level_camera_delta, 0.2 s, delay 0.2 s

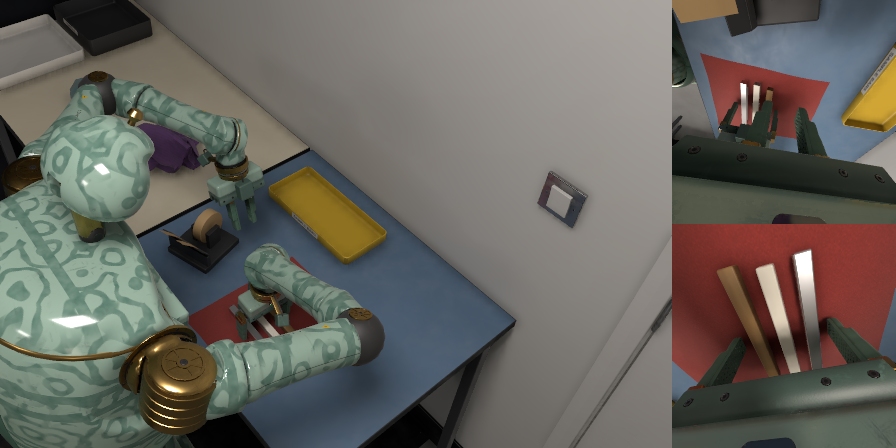R -89 1262 878, -5 100 7, -78 0 -63, 104. L -142 1110 1036, 15 97 -20, 78 0 63, 30. Base. Camera 1282, 4 73 68, 100 -5 0

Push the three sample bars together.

R500500500500500500443 L500500500500500500500 B500500500
